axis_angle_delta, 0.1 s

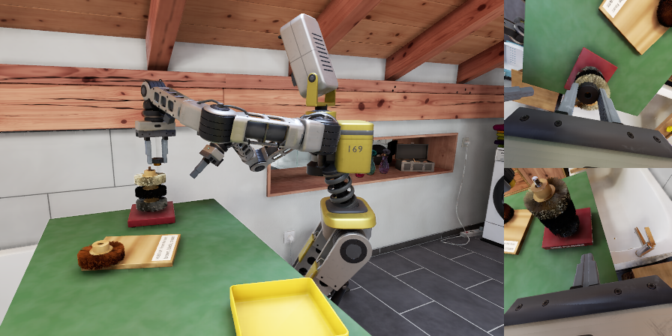R 485 46 118, 59 37 -72, 53 -85 0, 0. L 549 202 198, 1 0 -100, 76 64 1, 36. Base. Camera 117 1124 374, 14 -97 -20, -99 -14 0

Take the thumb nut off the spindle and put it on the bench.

right position: 0.0 0.0 0.0; rotation: 0.97 -0.13 -0.22 0.1; gripper: 0.0
left position: -3.6 1.9 -1.9; rotation: -0.01 0.05 -1.00 9.5; gripper: 2.8
base: 0.0 0.0 0.0
